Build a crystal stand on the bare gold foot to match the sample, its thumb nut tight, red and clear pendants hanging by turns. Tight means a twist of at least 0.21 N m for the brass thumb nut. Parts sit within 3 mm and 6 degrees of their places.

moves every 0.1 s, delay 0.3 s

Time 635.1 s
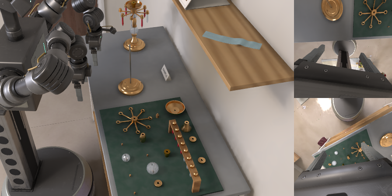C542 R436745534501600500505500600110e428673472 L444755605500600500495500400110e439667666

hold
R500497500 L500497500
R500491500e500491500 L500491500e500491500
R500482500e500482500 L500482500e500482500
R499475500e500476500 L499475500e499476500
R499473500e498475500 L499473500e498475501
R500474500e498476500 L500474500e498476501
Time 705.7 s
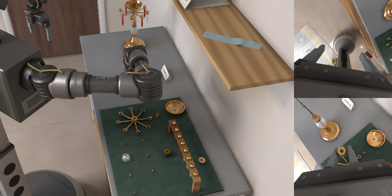C542 R494773592514586549596500473028e504702501 L376736625500600500582500442110e321649653

R487457544500502499500
R486460546
R485469548500501500500
R485478549
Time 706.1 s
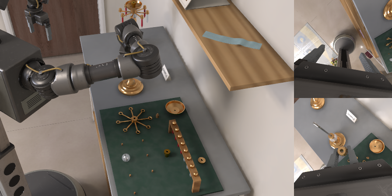C542 R490757607515586548595500469028e503693516 L376736625500600500582500442110e321649653

R488488541
R491495530
R495499516
hold
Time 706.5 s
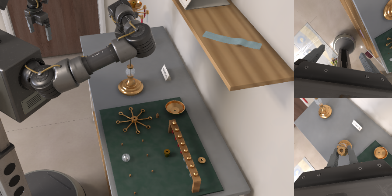C542 R485746626516587547595500468028e497683535 L376736625500600500582500442110e321649653

hold
hold
hold
hold
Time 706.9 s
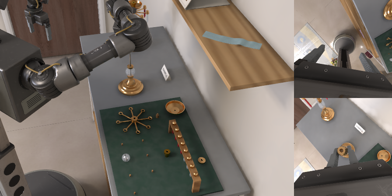C542 R483745632516586548595500468028e493682543 L376736625500600500582500442110e321649653

hold
hold
hold
R500489498
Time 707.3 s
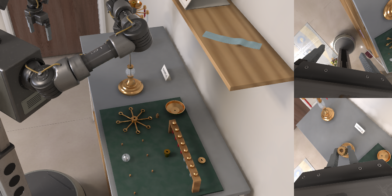C542 R483745632516586548595500468028e494682543 L376736625500600500582500442110e321649653

R500478497502501499500
R499469495
R498469492503500499500e497482487
R498475486
R497486481e501487481
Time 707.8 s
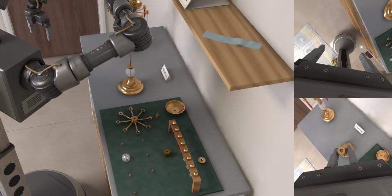C542 R483741632517586548595500468028e493680542 L376736625500600500582500442110e321649653

R496497479e502490481
R496507482501500500500e503496484
R497517490502500499500
R499522499503500499500
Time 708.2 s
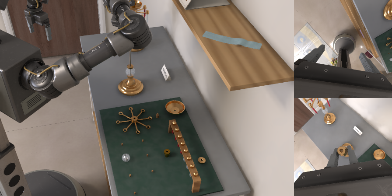C542 R482731626518584551595500467028e493674535 L376736625500600500582500442110e321649653

R502524511
R505522521502500500500
R505516525
R504510523
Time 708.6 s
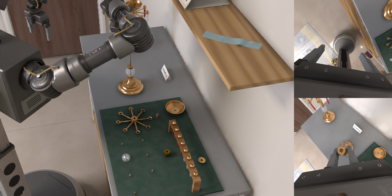C542 R481737622519583553595500467028e494675531 L376736625500600500582500442110e321649653

R502504514501500499500
hold
hold
hold
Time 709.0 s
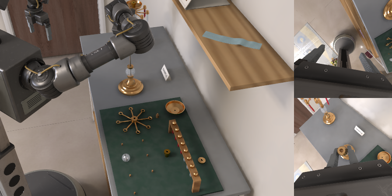C542 R483744631518582554595500467028e495680538 L376736625500600500582500442110e321649653

R500500500
hold
hold
hold
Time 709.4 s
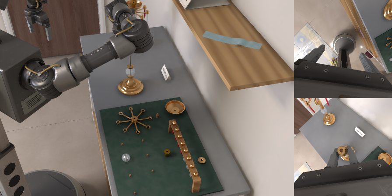C542 R483744632519582555595500467028e494681539 L376736625500600500582500442110e321649653

hold
R500504500
R500508500
R500511500
R500510500
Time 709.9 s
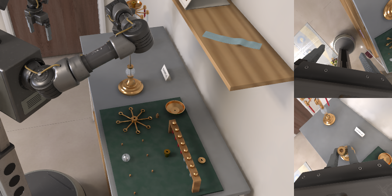C542 R483744632519582555595500467028e494681539 L376736625500600500582500442110e321649653

R500507499
hold
hold
hold
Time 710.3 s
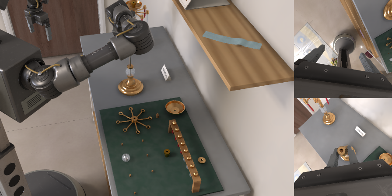C542 R483747632519582555595500468028e495683539 L376736625500600500582500442110e321649653

R501499500
R501505500
R501516500
R501530500
R501541500
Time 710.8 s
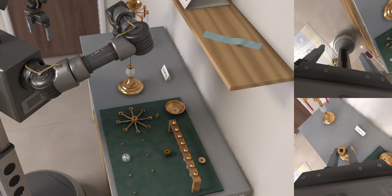C542 R483749632519582555595500468028e495684539 L376736625500600500582500442110e321649653

R501546500
R501550500
R501544500
R500535500
